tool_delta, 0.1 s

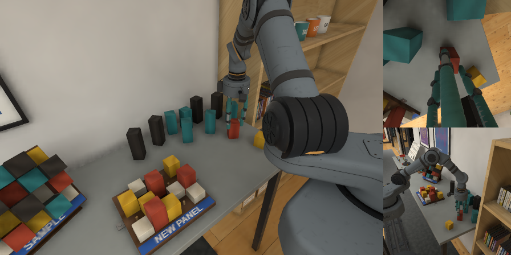R 153 480 711, 0 100 0, 67 0 74, 53. Base. Camera 557, -3 57 82, 100 5 0

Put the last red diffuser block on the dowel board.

R500500500500500500477 B500500500
